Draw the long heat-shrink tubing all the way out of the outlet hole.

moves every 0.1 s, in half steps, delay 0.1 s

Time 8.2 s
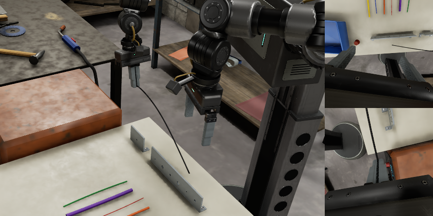C534 R492688558514597480417500445002e487599632 L533657462500600500471500596110e588574437

R544568435511500509500
R535582447514500510500
R527586460516500510500e527542403
R519582473516500510500
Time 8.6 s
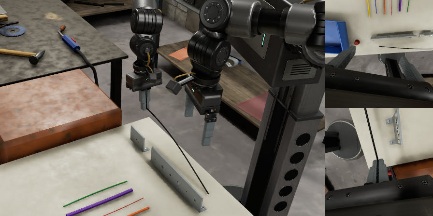C534 R501703545508599489417501445002e490606611 L533657462500600500471500596110e588574437

R510572486512500511500
R507562495509500509500
R500546500507500507500
R498532502507500505500
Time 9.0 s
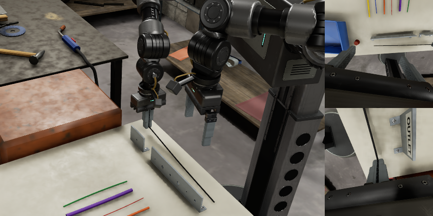C534 R503717542502600497417500445002e496615597 L533657462500600500471500596110e588574437

R498518502
hold
hold
hold
R500500500500500500516
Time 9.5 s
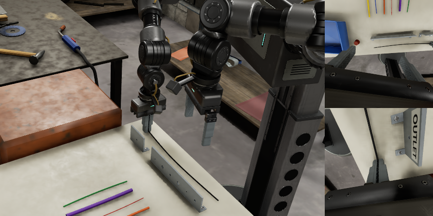C534 R503721542500600500417500445002e497618594 L533657462500600500471500596110e588574437

hold
hold
hold
hold
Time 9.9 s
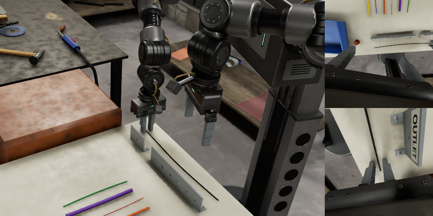C534 R503721542500600500417500445018e497618593 L533657462500600500471500596110e588574437

hold
R500490502
R502474502
R506452501500500500514
R513434504
R523424507500500500540
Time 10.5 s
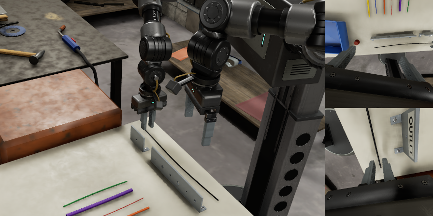C534 R504716542500600500417500445018e497614594 L533657462500600500471500596110e588574437

R536420511500500498540
R544424512500500498540
R544436514502500500530
R544450512
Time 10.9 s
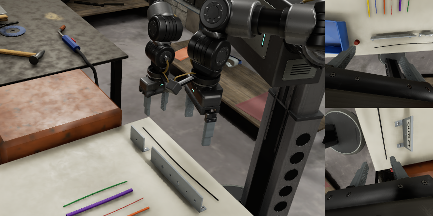C534 R510700544500600499417500445058e497603598 L533657462500600500471500596110e588574437

R538462511
R527474508
R513490504
hold
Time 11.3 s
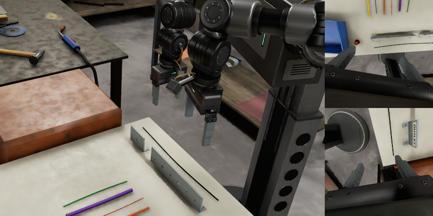C534 R518691546500600500417500445077e498596598 L533657462500600500471500596110e588574437

hold
R500500500
hold
hold
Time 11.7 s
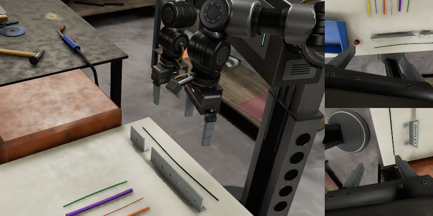C534 R518691546500600500417500445077e498596598 L533657462500600500471500596110e588574437

hold
hold
hold
hold
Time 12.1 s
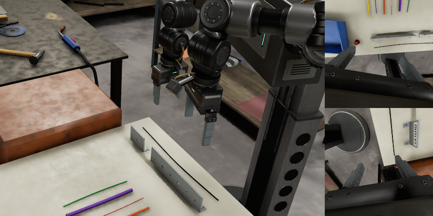C534 R518691546500600500417500445077e498596598 L533657462500600500471500596110e588574437

hold
hold
hold
hold
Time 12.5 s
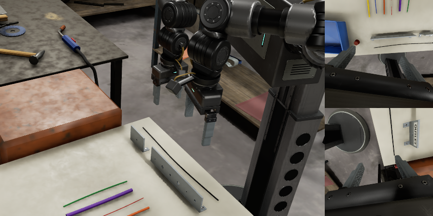C534 R518691546500600500417500445077e498596598 L533657462500600500471500596110e588574437

done
